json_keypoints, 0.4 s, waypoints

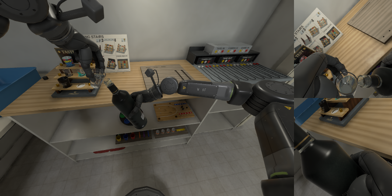R 451 27 75, -51 68 -53, 86 44 -27, 58, tips 12 12 124, 20 84 125, 4 85 126, -13 89 122, -28 99 105. L 478 110 253, 1 0 -100, -98 18 -1, 39, tips 15 -19 124, 24 -74 125, 6 -72 125, -11 -43 56, -22 -42 51. Base. Head -9 34. Camera 146 -13 421, 73 -12 -67, -15 -99 2
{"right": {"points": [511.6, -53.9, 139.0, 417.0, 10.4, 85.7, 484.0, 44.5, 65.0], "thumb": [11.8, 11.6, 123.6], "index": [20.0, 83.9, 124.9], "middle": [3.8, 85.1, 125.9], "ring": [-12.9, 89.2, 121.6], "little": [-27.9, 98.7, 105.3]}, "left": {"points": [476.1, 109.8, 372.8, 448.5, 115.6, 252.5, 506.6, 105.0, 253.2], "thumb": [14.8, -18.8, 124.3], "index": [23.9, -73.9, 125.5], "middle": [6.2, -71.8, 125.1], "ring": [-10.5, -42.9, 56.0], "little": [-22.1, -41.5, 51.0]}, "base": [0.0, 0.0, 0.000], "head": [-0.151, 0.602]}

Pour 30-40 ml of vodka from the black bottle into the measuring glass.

{"right": {"points": [511.8, -53.6, 141.6, 423.5, 13.4, 85.6, 478.4, 41.1, 68.6], "thumb": [17.5, 48.3, 115.0], "index": [20.1, 60.8, 122.1], "middle": [4.7, 71.9, 123.8], "ring": [-12.1, 84.7, 120.8], "little": [-27.9, 99.3, 105.2]}, "left": {"points": [474.9, 103.9, 373.7, 454.8, 112.6, 253.6, 498.7, 104.5, 254.0], "thumb": [16.6, -37.7, 120.3], "index": [22.7, -63.4, 123.5], "middle": [6.3, -64.4, 122.3], "ring": [-10.3, -42.8, 55.8], "little": [-21.7, -41.5, 51.0]}, "base": [-0.5, -0.8, 0.000], "head": [-0.152, 0.600]}
